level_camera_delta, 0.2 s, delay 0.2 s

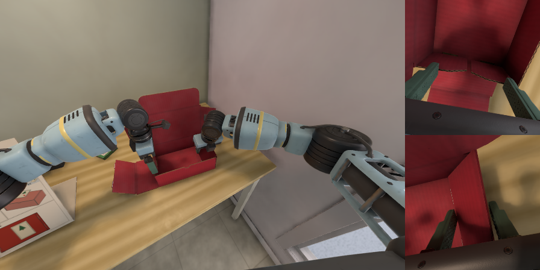R 6 474 416, -16 94 30, 93 4 36, 50. L -195 427 323, 2 100 0, 36 -1 -93, 101. Base. Camera 518, 0 68 73, 100 0 0

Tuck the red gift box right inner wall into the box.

R500503502501500500499 L497511499499500501501 B500500500
